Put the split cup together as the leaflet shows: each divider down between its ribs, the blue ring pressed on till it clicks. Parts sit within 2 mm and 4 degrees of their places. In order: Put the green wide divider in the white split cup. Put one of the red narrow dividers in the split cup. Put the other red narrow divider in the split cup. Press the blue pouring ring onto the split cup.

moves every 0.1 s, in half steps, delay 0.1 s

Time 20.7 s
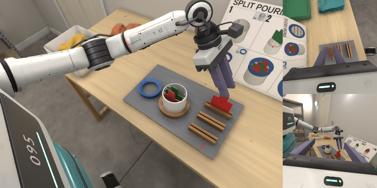C553 R542566250469507595595499532128e512613170 L556620333541584465436499423031e456583350

L500500500500498498500
hold
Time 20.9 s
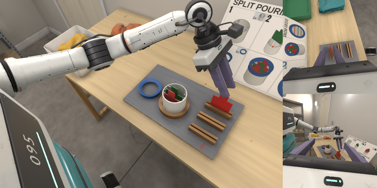C553 R542566250469507595595499532128e512613170 L556620333541584465436500423031e456583350

hold
L500510502
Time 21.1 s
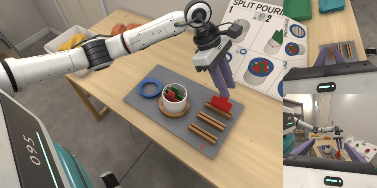C553 R542566250469507595595499532128e512613170 L556620333542584465436500423031e456584350

L500522500500500500482
L498536500e497520492
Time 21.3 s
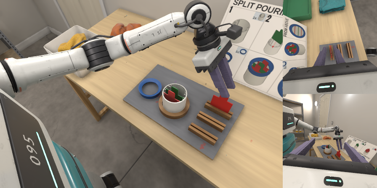C553 R542566250469507595595499532128e512613170 L556621333542584465436500423031e455584350

L498544500e495524490
L500538500
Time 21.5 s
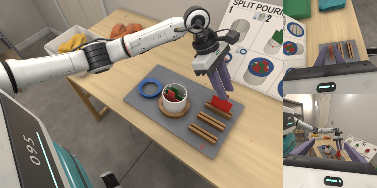C553 R542566250469507595595499532128e512613170 L556626333542584465436500423031e455586350

L500526500
L500512500
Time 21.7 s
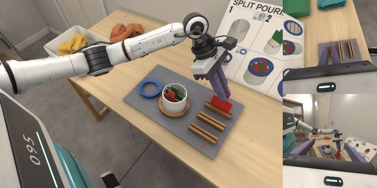C553 R542566250469507595595499532128e512613170 L556630334542584465436500423013e454588349

L500504500
hold
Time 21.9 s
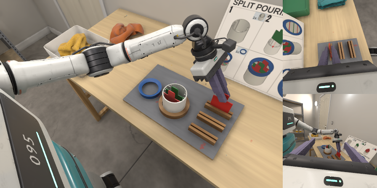C553 R542566250469507595595499532128e512613170 L556631333542584465436500423013e454589348

L500500500500500500486
hold
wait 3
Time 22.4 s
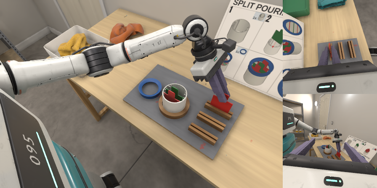C553 R542566250469507595595499532128e512613170 L556631333542584465436500423010e454589349

hold
hold
hold
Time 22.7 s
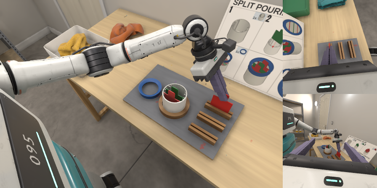C553 R542566250469507595595499532128e512613170 L556631333542584465436500423001e454589349

L500486500
L500468500
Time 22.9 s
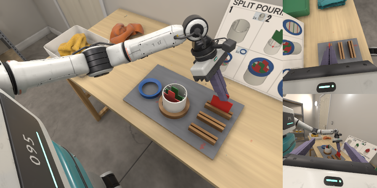C553 R542566250469507595595499532128e512613170 L556630333542584465436500423001e454589349

L500440500
L498418500
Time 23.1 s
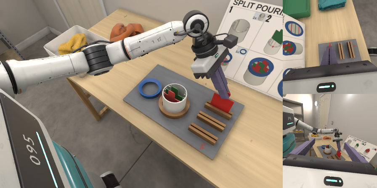C553 R542566250468507595595499532128e512613170 L556626333542584465436500423001e455588349

L490408505
L477412510
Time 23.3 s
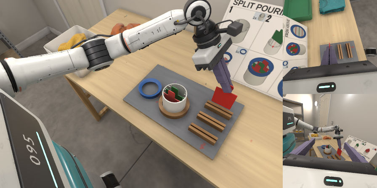C553 R542566250468507595595499532128e512613170 L555616334542584466436500423001e456584350

L449432520e476492530
L426458527
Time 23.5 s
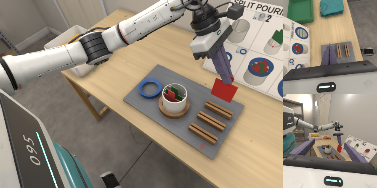C553 R542566249468507595595499532128e512613170 L552607335542584466437501423001e455580353

L412482532
L408496534
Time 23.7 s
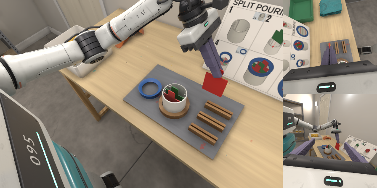C553 R542566250468507595595499532128e512613170 L543603338543584466437501423001e450581357

L408504532
L412506532
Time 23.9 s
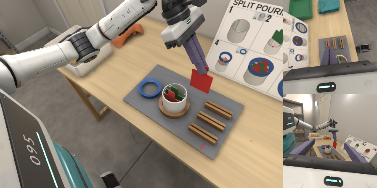C553 R542566250468507595595499532128e512613170 L533603342543584466437501423001e442584362

L430508525
L451510517e461516511
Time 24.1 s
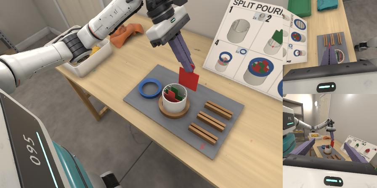C553 R542566250468507595595499532128e512613170 L524603345543584466437501423001e434587365

L473516510e476516502
L486520505
